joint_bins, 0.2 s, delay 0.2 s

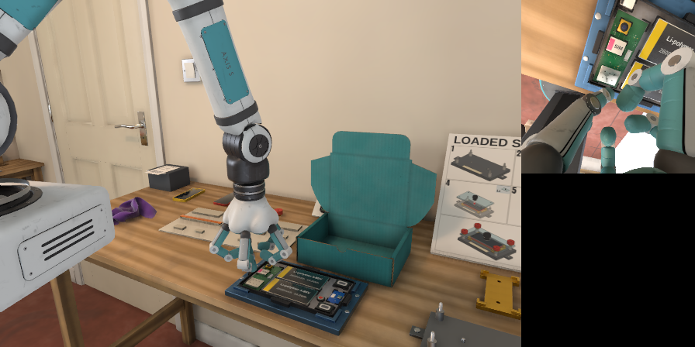R joints 32 33 127 4 19 100, 410 -207 64, 3 1 -100, -72 -69 -3, 20, tips 0 0 147, 25 -8 108, 16 22 108, -16 22 108, -25 -8 108. Torso joints 742. Base. Camera -210 -449 442, 91 32 -27, 32 -95 -4

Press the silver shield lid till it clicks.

136 126 136 190 121 85 33 128 128 128 128 128 128 128 128 128 128 128 128 128 128 128 128 128 128 128
